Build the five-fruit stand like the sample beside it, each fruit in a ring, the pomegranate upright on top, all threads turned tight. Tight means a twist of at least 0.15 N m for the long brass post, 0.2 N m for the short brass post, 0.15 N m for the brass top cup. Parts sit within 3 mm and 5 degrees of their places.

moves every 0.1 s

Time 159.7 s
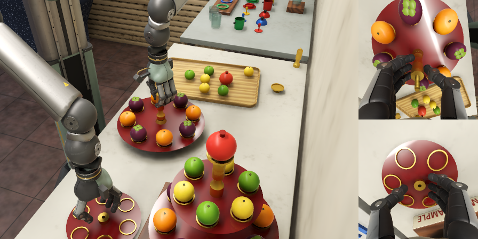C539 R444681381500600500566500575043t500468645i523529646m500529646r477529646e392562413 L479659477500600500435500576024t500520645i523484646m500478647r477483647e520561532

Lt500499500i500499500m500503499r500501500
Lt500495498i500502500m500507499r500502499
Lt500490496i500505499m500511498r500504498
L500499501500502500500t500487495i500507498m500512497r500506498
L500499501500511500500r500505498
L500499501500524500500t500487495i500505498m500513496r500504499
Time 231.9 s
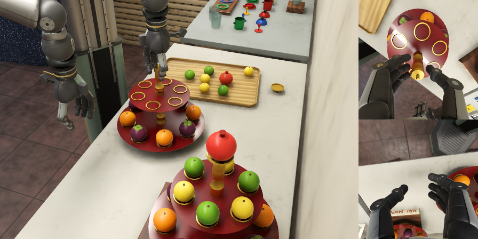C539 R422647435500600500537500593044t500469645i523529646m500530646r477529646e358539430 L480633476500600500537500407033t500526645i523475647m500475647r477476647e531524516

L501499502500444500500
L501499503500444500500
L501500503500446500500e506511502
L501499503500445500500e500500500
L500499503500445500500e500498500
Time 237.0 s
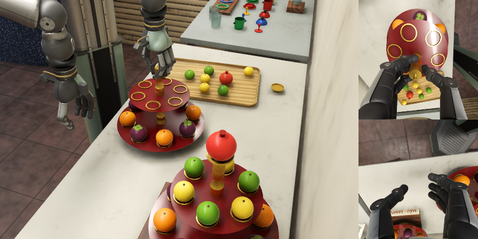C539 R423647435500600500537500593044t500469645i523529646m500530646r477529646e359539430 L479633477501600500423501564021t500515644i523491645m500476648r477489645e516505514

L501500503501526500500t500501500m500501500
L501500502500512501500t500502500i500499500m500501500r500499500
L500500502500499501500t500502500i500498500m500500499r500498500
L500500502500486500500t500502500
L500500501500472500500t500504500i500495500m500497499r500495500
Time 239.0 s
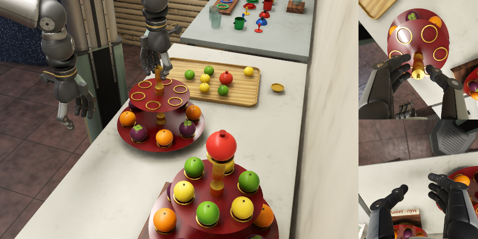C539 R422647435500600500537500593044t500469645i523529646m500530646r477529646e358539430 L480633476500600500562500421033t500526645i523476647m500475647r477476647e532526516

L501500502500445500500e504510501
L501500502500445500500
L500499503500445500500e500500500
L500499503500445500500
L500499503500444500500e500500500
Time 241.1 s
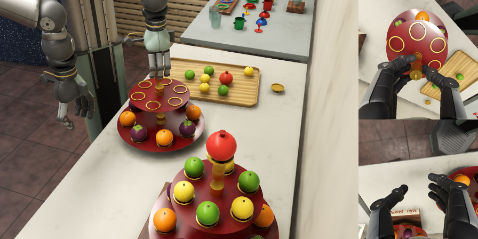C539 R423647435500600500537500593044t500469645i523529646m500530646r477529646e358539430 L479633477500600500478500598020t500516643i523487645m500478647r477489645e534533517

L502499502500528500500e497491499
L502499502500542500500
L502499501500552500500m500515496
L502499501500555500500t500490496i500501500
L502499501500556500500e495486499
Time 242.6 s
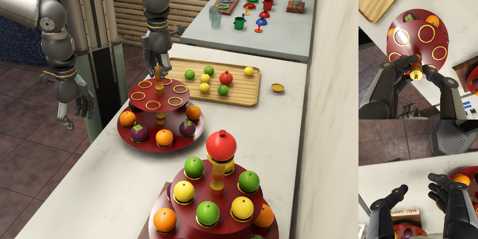C539 R422647435500600500537500593044t500469645i523529646m500530646r477529646e358539430 L481633476500600500547500412020t500516644i523491644m500479647r477492645e525514516

L498500502500555500500t500491497i500499501m500511497
L498500503500556500500r500499500
L498500503500556500500t500492497i500498501e485488497
L498501504500555500500t500493497m500510497r500498500e491493498
L498501504500555500500e496498498
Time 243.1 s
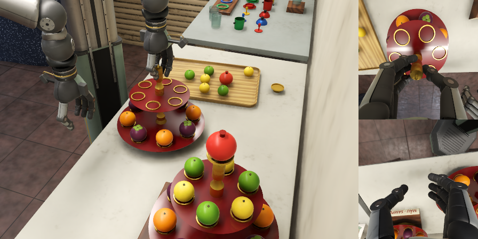C539 R422647435500600500537500593044t500469645i523529646m500530646r477529646e358539430 L480633475500600500448500415020t500516644i523489645m500479647r477491645e517507514

L499500504500555500500e499501499
L499500504500555500500t500492497e499501499
L499500505500556500500t500491497m500511497r500501500e500502499
L499500505500556500500i500501500e499501499
L500501505500555500500m500512497e500502499
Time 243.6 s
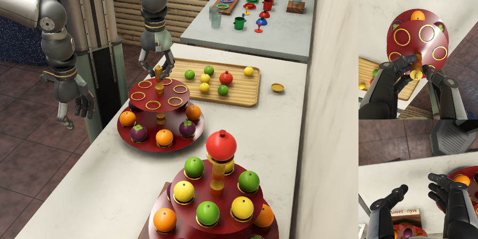C539 R423647435500600500537500593044t500469645i523529646m500530646r477529646e359539430 L479633476500600500400500501020t500516644i523489645m500478648r477490645e517506514

L500500505501556500500e500501499
L501500505501551500500t500495498m500508498e496497499
L501501504500541500500t500499500i500499500m500502500e493495499
L501501504500527500500t500501500m500500499r500499500e494496499
L501500503500513500500t500501500i500498500m500499500r500498500e497499499
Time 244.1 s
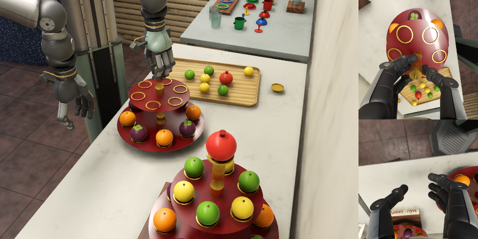C539 R422647435500600500537500593044t500469645i523529646m500530646r477529646e359539430 L479633477501600500433500574022t500516644i523489645m500476648r477491645e514504514

L500500502500497501500t500502500i500498500
L499500501500479501500t500502500i500498500r500498500
L499499501500463500500t500505500i500495500m500497499r500495500
L499499502500453500500t500508500i500490501m500495499r500489501
L498499502500448500500i500490501m500495498r500489501
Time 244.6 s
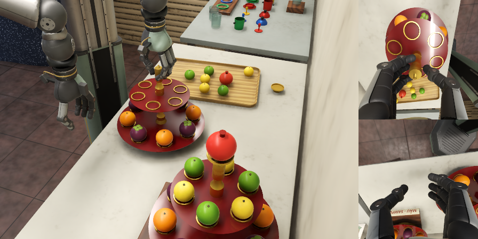C539 R423647435500600500537500593044t500469645i523529646m500530646r477529646e359538430 L479633477500600500411500546027t500519644i523486645m500474648r477487645e518507514

L498499502500444500500i500492501m500498499r500491501e509513499
L499499501500444499500m500501500r500495501
L499500500500445500500t500502501i500497501m500503501r500497501
L499500500499445500500m500504501
L500499500499444500500m500503499
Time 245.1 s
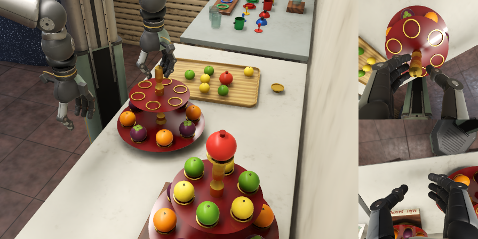C539 R422647435500600500537500593044t500469645i523529646m500530646r477529646e359538430 L478633477500600500421500439035t500526645i523476647m500473647r477476646e524515515

L501499501500444500500m500502499e506513500
L501499501500445500500
L501499501500445500500
L502500502500445500500
L502500502500445500500
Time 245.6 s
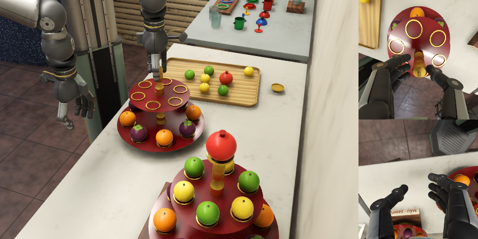C539 R422647435500600500537500593044t500469645i523529646m500530646r477529646e358539430 L478633476500600500503500400034t500526645i523476647m500475646r477476647e529523516

L502499503500445500500e507512502
L501499503500445500500
L500499503500445500500
L500500503500444500500
L501500503500444500500e501505500
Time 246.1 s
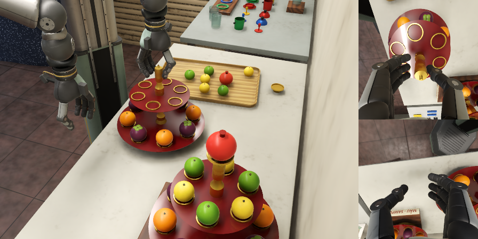C539 R423647435500600500537500593044t500469645i523529646m500530646r477529646e358539430 L479633477500600500588500452034t500527645i523476647m500475646r477476647e533530517

L500499503500445500500t500499499e498497499
L499499503500445500500
L499499503500445500500e500499500
L500499502500444500500e498497499
L499499502500447500500t500498500i500503500m500502500r500503500e499502499
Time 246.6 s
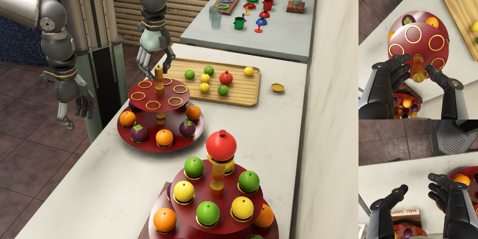C539 R422647435500600500537500593044t500469645i523529646m500530646r477529646e358538430 L479633478500600500580500560033t500526645i523476647m500475646r477476647e532529517

L499500503500453500500t500494500i500505500m500506500r500506500e498498499
L500499502500465500500t500491500i500505500m500509500r500505500
L500499502500483500500t500496500i500506500m500506500r500505500
L500500502500495500500t500496500i500505500m500499500r500505500
Lt500496500i500505500r500505500
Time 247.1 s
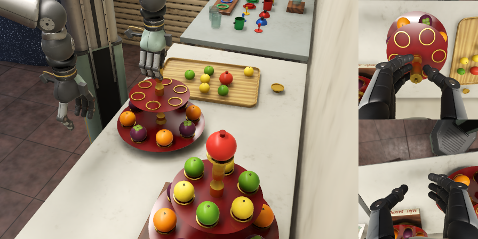C539 R422647435500600500537500593044t500469645i523529646m500530646r477529646e358539430 L478633478500600500539499592022t500519645i523482647m500480647r477482647e532529516

Lt500497499i500501499m500503499r500501499
Lt500493497i500502498m500507498r500502498
Lt500489496i500504498m500509498r500505498
L500499502500504500500t500489495m500509497r500506498
L501499503500515500500t500489495i500504498m500510497r500506498e499494500
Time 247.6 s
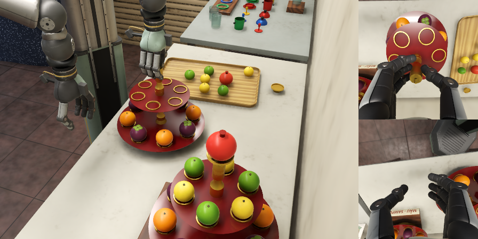C539 R423647435500600500537500593044t500469645i523529646m500530646r477529646e358539430 L478633478500600501544499590016t500514643i523487645m500480646r477484646e532529516

L502499503500528500500t500489495i500504499m500512497r500507498
L502499503500542500500i500504499r500507498
L503499503500550500500t500488496m500512497r500508498e498488501
L504499503500553500500t500488495
L504499503500555500500t500487495e496485501
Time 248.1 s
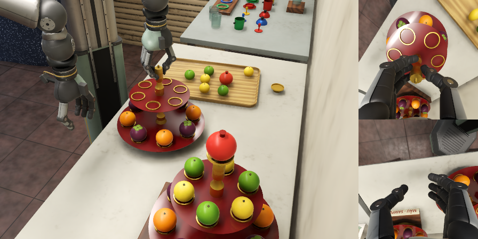C539 R423647435500600500537500593044t500469645i523529646m500530646r477529646e359539430 L480633479501600500596499527015t500514643i523492644m500481647r477485646e531524517

L503499502500554500500t500485493i500502500m500514496r500509497e494486500
L503499501500555500500t500483492i500503499m500515495r500510496
L502499501500555500500e493488499
L501499500500555500500t500481491i500503499m500516495r500511496
L501499500500554500500e489487497
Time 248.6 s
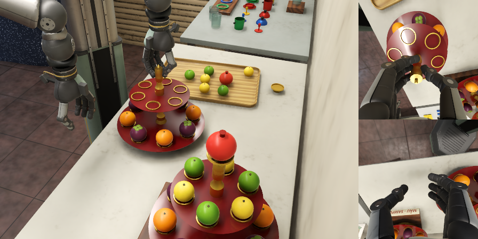C539 R423647435500600500537500593044t500469645i523529646m500530646r477529646e358539430 L482633477500600500579500439015t500514643i523494643m500482647r477486646e528516517

L500499500500553500500
L499500500500554500500
L498500500501554500500e487488496
L498500500501554500500
L497500501500555500500
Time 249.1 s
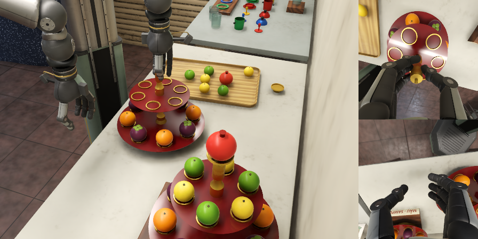C539 R423647435500600500537500593044t500469645i523529646m500530646r477529646e358539430 L482633475500600500490500400014t500514644i523496642m500482647r477486646e521509515

L496500502500554500500e492496497
L496500502500555500500e493498497
L496500503500555501500e497503497
L496500504501550500500e497502497
L497500504501539500500e494499497
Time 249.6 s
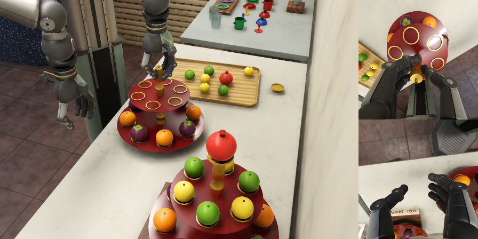C539 R423647435500600500537500593044t500469645i523529646m500530646r477529646e358539430 L481633474500600500412500453014t500514644i523496642m500482647r477487646e518508514

L497500505500531500500e495498498
L498500505500524500500e501503499
L499500505500518500500e504506499
Le505505500
L500500505
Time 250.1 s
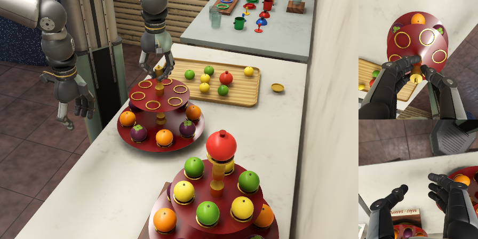C539 R423647435500600500537500593044t500469645i523529646m500530646r477529646e359538430 L480633474501600500400500490014t500513643i523496642m500482647r477486646e518508514

L500500505501501500500
hold
hold
L500500504500506500500
L499500504500514501500
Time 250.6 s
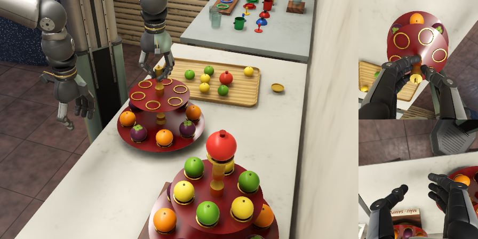C539 R423647435500600500537500593044t500469645i523529646m500530646r477529646e359539430 L479633474501600500400501498014t500513643i523496642m500482647r477486646e517508514

L499500504500517501500
L499500504500517500500t500482491m500517493r500510496
L499500504500517500500
L499500504500517500500e500502499
L500500504500517500500e504506499
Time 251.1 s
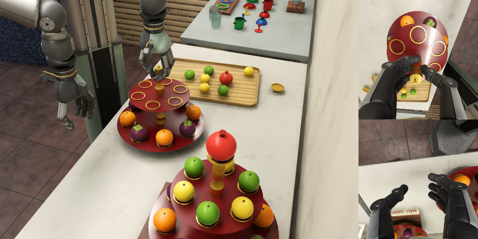C539 R422647435500600500537499593044t500469645i523529646m500530646r477529646e359539430 L479633474500600500405500530014t500513643i523496642m500482647r477486646e516506513

L500500504500517500500e502504499
L500500504500511500500
hold
L501500503
hold
L501500503500500500500
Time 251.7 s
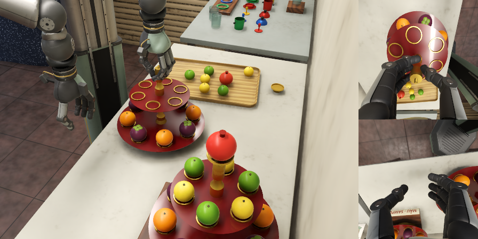C539 R422647435500600500537500593044t500469645i523529646m500530646r477529646e359539430 L478633474500600500410500543014t500513643i523496642m500482647r477486646e516507513

L500500503500506500500
L500500503500513500500
L500500503500516500500
L500500503500517500500
L500500503500517500500
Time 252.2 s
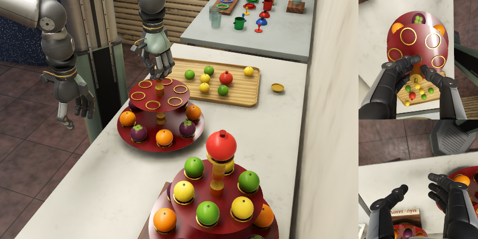C539 R422647435500600500537500593044t500469645i523529646m500530646r477529646e359539430 L478633475501600500424501565014t500513643i523496642m500482647r477486646e514505513

L500500503500517500500
L500500503500518500500
L500500503500517501500
L500500502500510501500
L501500502500503500500
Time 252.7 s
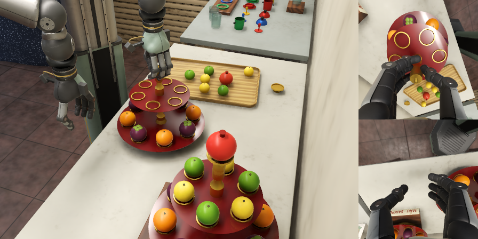C539 R422647435500600500537500593044t500469645i523529646m500530646r477529646e359539430 L478633475500600500443500582014t500513643i523496642m500482647r477486646e512503513

hold
hold
Lt500491496m500509497r500505498
Lt500501500m500501500r500501500
Li500499500m500499500r500499500
hold
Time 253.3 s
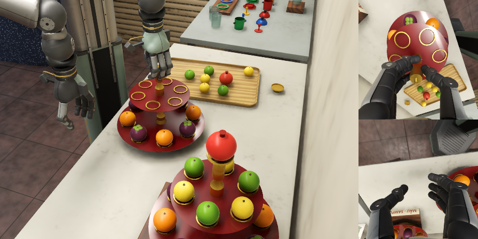C539 R422647435500600500537500593044t500469645i523529646m500530646r477529646e359539430 L478633475501600500443500582018t500515644i523495642m500480647r477485646e512503513

Lt500501500i500498500m500499500r500499500
Li500498500m500499500r500499500
Lt500505500i500494501m500495500r500495500
Lt500510500i500486503m500492499r500490500
Lt500512501i500485503
Lt500508501i500487503m500498500r500495500
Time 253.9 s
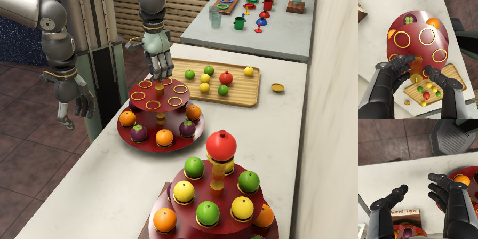C539 R423647435500600500537500593044t500469645i523529646m500530646r477529646e359539430 L478633475500600500443500582032t500523644i523484645m500473647r477477646e512504513

Lt500503501m500501500
Li500496501m500503500
L501499502
L504499505i500498500
L506499505500492500500
L503499503500478500500
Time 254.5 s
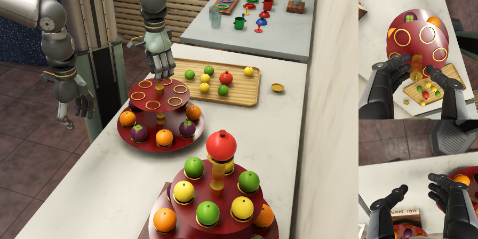C539 R422647435500600500537500593044t500469645i523529646m500530646r477529646e359539430 L479633476500600500439500579033t500526645i523476646m500475647r477475646e514503514

L500500501500464500500
L500499501500453500500
L500499501500448500500e511512500
L500499500499445500500
L499500500499449500500
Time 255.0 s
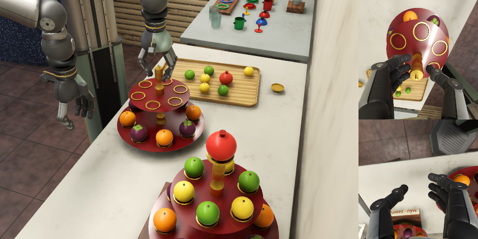C539 R423647435500600500537500593044t500469645i523529646m500530646r477529646e359538430 L479633476500600500400500506033t500526645i523475646m500475647r477475646e520509514

L500500500500457500500
L501499499500471500500
L502499496500487500500
L503499496
hold
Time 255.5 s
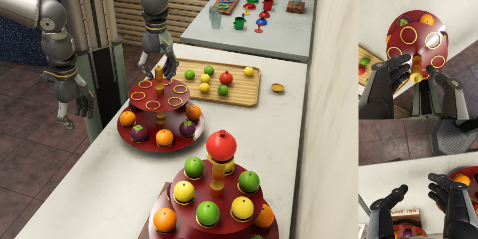C539 R423647435500600500537500593044t500469645i523529646m500530646r477529646e359538430 L480633474500600500408500461033t500526645i523475646m500475647r477475646e523513514

L500499501
hold
Lt500496500i500503500m500503500r500503500
Lt500493500i500506500m500507500r500506500
Lt500495500i500510500m500510500r500510500
Lt500495500i500504500m500505500r500504500
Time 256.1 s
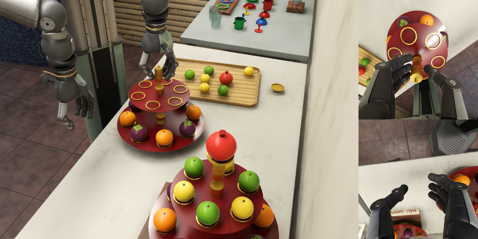C539 R423647435500600500537500593044t500469645i523529646m500530646r477529646e359538430 L480633474500600500408500462024t500521645i523480646m500479647r477480646e523513514

Lt500495500i500505500m500499500r500505500
Lt500498499i500499500m500502499r500499500
Lt500495498i500502499m500505498r500502499
Lt500491496i500504498m500508498r500504498
Lt500488495i500506498m500510497r500506498
Lt500494497i500503499m500507498r500503499
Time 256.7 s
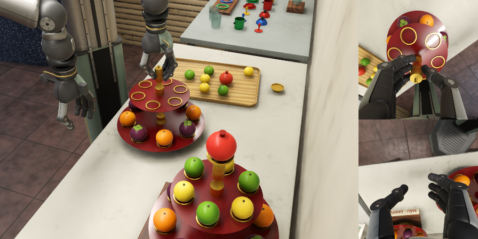C539 R423647435500600500537500593044t500469645i523529646m500530646r477529646e359538430 L480633474500600500408500462017t500515643i523486645m500480647r477485645e523513514

Lt500494498i500502500m500509498r500503500
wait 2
Lt500490496i500503499m500511497r500505498
Lt500488495m500512496r500506498
L500500501500503500500i500504499
L499500502500510500500t500488495m500513496r500506498
L499499502500515500500
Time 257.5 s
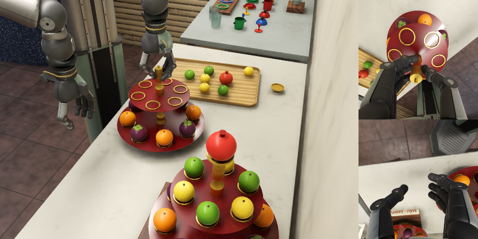C539 R423647435500600500537500593044t500469645i523529646m500530646r477529646e359538430 L480633474501600501404501471016t500514643i523492644m500481647r477486646e522513514

L499499502500516500500
L499499502500516500500t500486494i500501499m500514495r500507498
L499499502499517501500t500485493i500502499m500515495r500508497e493494499
L499499502499518501500t500483492i500503499m500517495r500509497
L499499502500518500500m500517494
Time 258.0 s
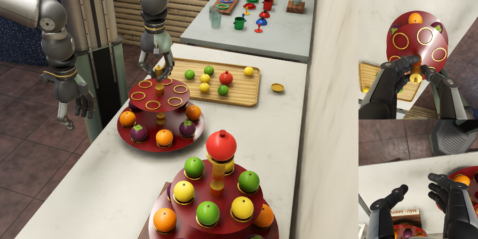C539 R423647435500600500537500593044t500469645i523529646m500530646r477529646e359539430 L479633474500600500400500498015t500513643i523494643m500480647r477487645e519510514

L499499502500514500500r500508497
L500499501500508500500m500518493
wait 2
Lt500488494m500515495r500505498
Lt500496498m500505499r500502499
Lt500501500m500499500r500499500
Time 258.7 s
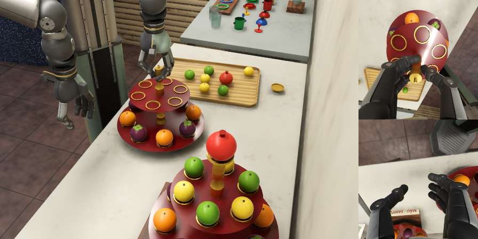C539 R423647435500600500537500593044t500469645i523529646m500530646r477529646e359539430 L479633474501600501401501511017t500514643i523495643m500479647r477488645e518509513

Li500499500
Li500498500r500498500
Lt500501500m500499500r500498500
Lt500502500i500496500m500498500r500496500
Lt500508500i500489502m500494499r500490500
Lt500514501i500483503m500492499r500484501
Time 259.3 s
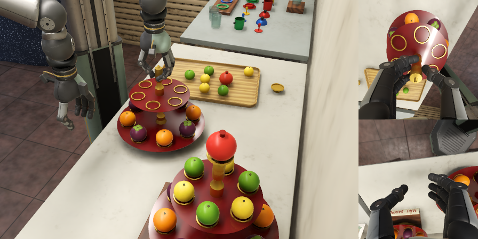C539 R423647435500600500537500593044t500469645i523529646m500530646r477529646e359539430 L479633474501600501401500511022t500516644i523492643m500476648r477485645e518509513

Li500484503m500495499r500484501
L500500502t500508501i500488502m500498500r500492501
Lm500502500r500499501
L500497502r500502500
L500485502
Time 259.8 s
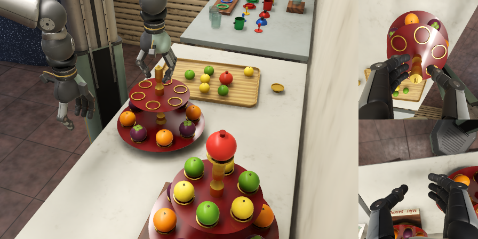C539 R423647435500600500537500593044t500469645i523529646m500530646r477529646e359539430 L479633474500600501401500511039t500529645i523474646m500472647r477472647e518509513

L501473503
L502472508500499500500
L504478515500498500500t500502500i500497501m500498500r500498500
L509492527500495500500t500506500i500494501m500495500r500495500
L513506537500491500500t500509500i500490500m500491500r500491500
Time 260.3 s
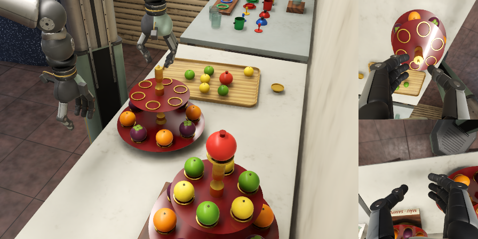C539 R422647435500600500537499593044t500469645i523529646m500530646r477529646e359539430 L481622480501600500400501507041t500530645i523472647m500471647r477471647e522501521

L515517542500488501500t500508500m500492500
L516523543500486501500t500506500
L515527543500485500500
L515529544500484500500i500499500e531532512
L514528542499483500500e540547519
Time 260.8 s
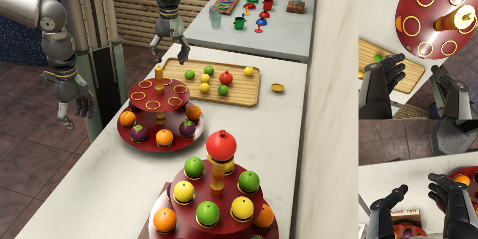C539 R423647435500600500537500593044t500469645i523529646m500530646r477529646e358538430 L489635503499600500402500481056t500538645i523464646m500464647r477464646e537511528

L515529542500482500500e542557526
L515530542500482500500e539561533
L515530541500482500500e532557537
L514530541500482500500e527553544
L514530541499482500500e521547550
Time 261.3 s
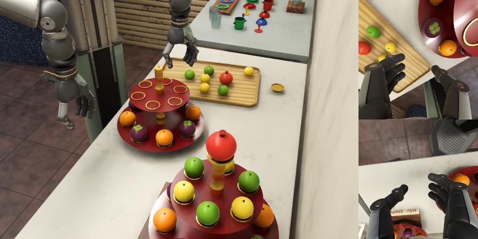C539 R423646435500600500537500593044t500469645i523529646m500530646r477529646e358538430 L497651525499600500414499449057t500538645i523464646m500464647r477464646e557541547

L514530542499482500500e517543557
L514530542500483500500e512539562
L515530542500484500500e506531565
L515529541499485500500e501523569
L514528542499487500500e496516570
